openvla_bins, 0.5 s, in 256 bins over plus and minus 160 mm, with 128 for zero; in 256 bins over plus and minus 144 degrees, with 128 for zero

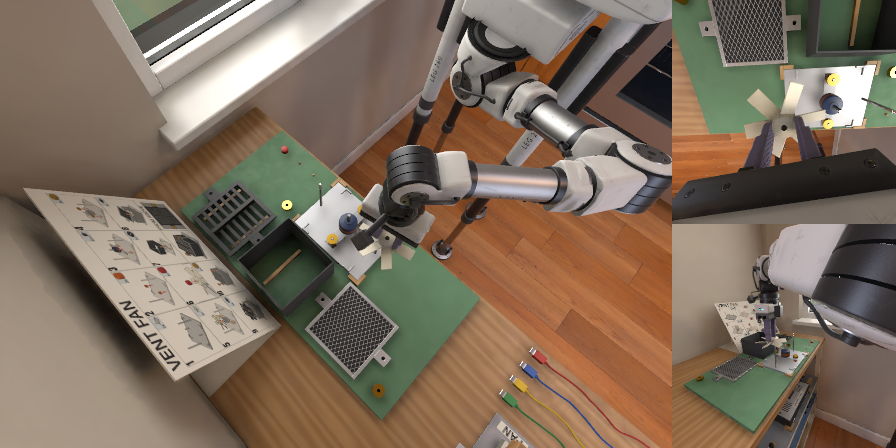R 98 25 691, -1 40 92, -83 -51 21, 30. Base. Camera 1625, 2 -40 -92

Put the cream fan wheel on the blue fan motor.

80 83 158 128 132 135 0 128 128 128
